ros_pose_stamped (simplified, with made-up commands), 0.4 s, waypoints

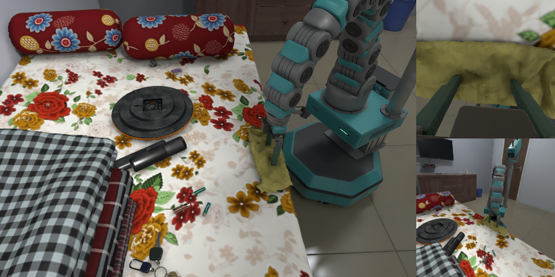R 518 123 13, 0 0 -100, -43 -90 0, 78. Camera 1035 641 771, -34 -62 -70, -87 49 -1
pose: {position: {x: 0.5185, y: 0.1228, z: 0.0132}, orientation: {x: 0.975, y: -0.222, z: 0.000, w: 0.000}}
gripper: {position: 0.0781}

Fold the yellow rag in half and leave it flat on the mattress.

pose: {position: {x: 0.5175, y: 0.1229, z: 0.0085}, orientation: {x: 0.975, y: -0.222, z: -0.002, w: 0.000}}
